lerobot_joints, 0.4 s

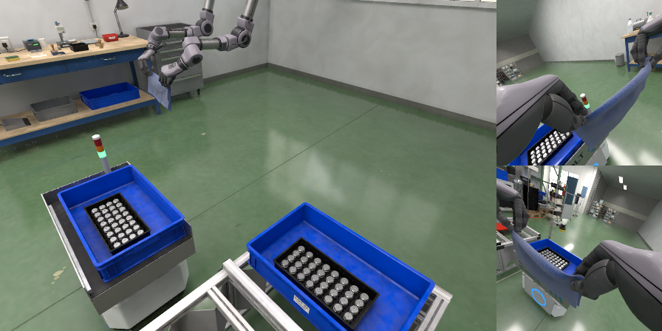R joints 15 -5 80 31 -56 -25, 578 -121 568, 7 36 -93, 92 34 20, 4, tips 16 38 125, 21 55 127, 5 59 124, -11 51 120, -29 52 109. L joints 13 -5 81 30 -52 -25, 579 118 569, 13 -36 -92, -92 31 -25, 0, tips 13 -39 124, 21 -53 126, 5 -55 125, -11 -47 120, -28 -49 110. Torso joints 767. Base. Camera 1108 1547 1046, -49 -66 -56, -80 60 0
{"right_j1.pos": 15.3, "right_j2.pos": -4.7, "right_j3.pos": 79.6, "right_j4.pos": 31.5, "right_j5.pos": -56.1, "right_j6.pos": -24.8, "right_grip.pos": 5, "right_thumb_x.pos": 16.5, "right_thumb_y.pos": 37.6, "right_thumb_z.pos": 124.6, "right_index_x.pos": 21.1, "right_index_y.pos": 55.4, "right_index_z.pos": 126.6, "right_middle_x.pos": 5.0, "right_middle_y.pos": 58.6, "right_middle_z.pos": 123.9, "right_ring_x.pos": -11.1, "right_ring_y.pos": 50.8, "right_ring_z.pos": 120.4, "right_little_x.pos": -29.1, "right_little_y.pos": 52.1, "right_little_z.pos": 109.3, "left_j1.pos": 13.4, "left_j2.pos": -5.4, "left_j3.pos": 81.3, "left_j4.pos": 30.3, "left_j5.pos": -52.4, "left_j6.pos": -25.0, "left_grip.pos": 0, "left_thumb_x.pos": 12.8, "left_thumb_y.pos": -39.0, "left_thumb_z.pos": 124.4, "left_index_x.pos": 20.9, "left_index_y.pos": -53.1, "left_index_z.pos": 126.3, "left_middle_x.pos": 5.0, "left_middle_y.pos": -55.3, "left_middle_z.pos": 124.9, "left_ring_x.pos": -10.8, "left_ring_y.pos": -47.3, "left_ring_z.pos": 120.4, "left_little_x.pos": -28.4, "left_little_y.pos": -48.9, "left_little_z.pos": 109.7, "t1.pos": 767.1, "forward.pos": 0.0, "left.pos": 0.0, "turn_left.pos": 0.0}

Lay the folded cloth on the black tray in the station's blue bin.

{"right_j1.pos": 15.2, "right_j2.pos": -4.8, "right_j3.pos": 79.6, "right_j4.pos": 31.5, "right_j5.pos": -56.1, "right_j6.pos": -24.9, "right_grip.pos": 0, "right_thumb_x.pos": 18.2, "right_thumb_y.pos": 61.0, "right_thumb_z.pos": 114.3, "right_index_x.pos": 20.1, "right_index_y.pos": 38.1, "right_index_z.pos": 119.6, "right_middle_x.pos": 5.0, "right_middle_y.pos": 55.4, "right_middle_z.pos": 122.5, "right_ring_x.pos": -11.5, "right_ring_y.pos": 50.0, "right_ring_z.pos": 120.1, "right_little_x.pos": -29.4, "right_little_y.pos": 52.5, "right_little_z.pos": 109.2, "left_j1.pos": 13.3, "left_j2.pos": -5.3, "left_j3.pos": 81.4, "left_j4.pos": 30.4, "left_j5.pos": -52.5, "left_j6.pos": -25.0, "left_grip.pos": 0, "left_thumb_x.pos": 18.3, "left_thumb_y.pos": -63.0, "left_thumb_z.pos": 114.4, "left_index_x.pos": 19.8, "left_index_y.pos": -36.2, "left_index_z.pos": 119.2, "left_middle_x.pos": 5.0, "left_middle_y.pos": -50.3, "left_middle_z.pos": 122.2, "left_ring_x.pos": -11.1, "left_ring_y.pos": -47.1, "left_ring_z.pos": 120.3, "left_little_x.pos": -28.7, "left_little_y.pos": -48.8, "left_little_z.pos": 109.7, "t1.pos": 767.1, "forward.pos": -13.5, "left.pos": 116.6, "turn_left.pos": 8.4}
